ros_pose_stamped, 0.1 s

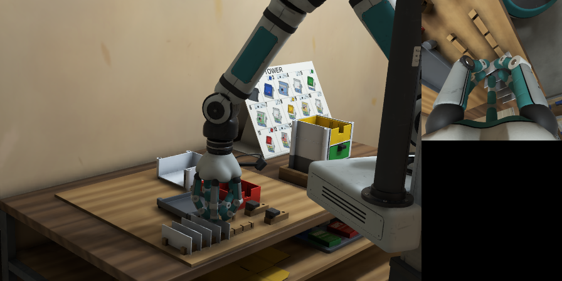R 365 324 862, 0 -1 -100, -39 92 -1, 25, tips 0 -20 147, 20 -7 146, 12 17 146, -12 16 146, -20 -6 146. Base. Camera -932 890 1447, 89 -37 -28, -37 -93 5
pose: {position: {x: 0.3649, y: 0.3239, z: 0.8622}, orientation: {x: 0.202, y: -0.979, z: 0.003, w: 0.001}}
gripper: {position: 0.0249}
thumb: {thumb_x: 0.0000, thumb_y: -0.0203, thumb_z: 0.1468}
index: {index_x: 0.0200, index_y: -0.0066, index_z: 0.1464}
middle: {middle_x: 0.0124, middle_y: 0.0168, middle_z: 0.1461}
ring: {ring_x: -0.0117, ring_y: 0.0163, ring_z: 0.1465}
little: {little_x: -0.0199, little_y: -0.0065, little_z: 0.1463}
base: {forward: 0.0000, left: 0.0000, turn_left: 0.000}

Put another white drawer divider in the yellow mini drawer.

pose: {position: {x: 0.3645, y: 0.3243, z: 0.8532}, orientation: {x: 0.204, y: -0.979, z: 0.003, w: 0.001}}
gripper: {position: 0.0248}
index: {index_x: 0.0203, index_y: -0.0067, index_z: 0.1457}
middle: {middle_x: 0.0125, middle_y: 0.0169, middle_z: 0.1461}
ring: {ring_x: -0.0121, ring_y: 0.0165, ring_z: 0.1467}
little: {little_x: -0.0198, little_y: -0.0062, little_z: 0.1456}
base: {forward: -0.0001, left: -0.0002, turn_left: 0.000}
